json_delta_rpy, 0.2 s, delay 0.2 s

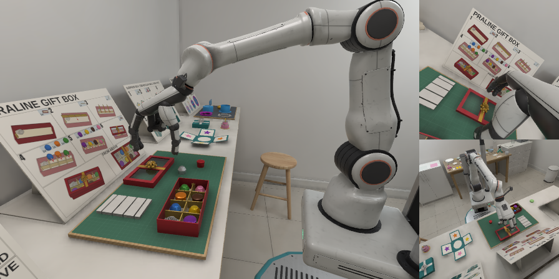R 652 169 115, -2 5 -100, 99 14 -1, 104, tips 22 5 177, 34 130 178, 8 130 178, -14 57 94, -30 56 85. Base. Camera 280 673 358, 34 -88 -33, -93 -37 3

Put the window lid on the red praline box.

{"arm": {"position": {"x": 7.1, "y": -3.3, "z": -11.3}, "rotation": {"roll": -0.4, "pitch": -0.2, "yaw": 0.9}, "grip": 0.73, "thumb": {"thumb_x": -0.2, "thumb_y": -12.4, "thumb_z": 0.1}, "index": {"index_x": 0.0, "index_y": 3.1, "index_z": 0.0}, "middle": {"middle_x": 0.0, "middle_y": 5.8, "middle_z": 1.0}, "ring": {"ring_x": 0.0, "ring_y": 0.0, "ring_z": 2.8}, "little": {"little_x": 0.0, "little_y": 0.0, "little_z": 3.0}}}
